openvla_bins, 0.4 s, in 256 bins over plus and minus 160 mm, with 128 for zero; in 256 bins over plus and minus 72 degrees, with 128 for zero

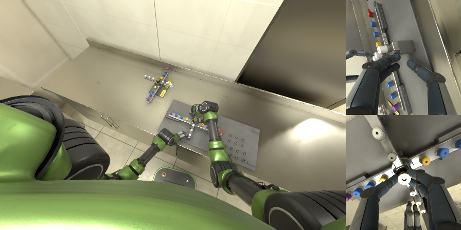R 166 32 936, 4 51 86, 72 58 -38, 16, tips 0 -17 145, 12 16 147, -12 15 146. L 76 152 913, 67 -7 74, -53 66 54, 13, tips 0 16 145, 12 -14 146, -12 -14 146. Base. Camera 941, 0 -47 -88

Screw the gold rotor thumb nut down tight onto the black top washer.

128 127 128 128 143 158 5 128 115 133 128 139 132 128 137 131 128 128 128 128 128 128 27 128 128 128 128 128 128 128 128 128 128 128 128
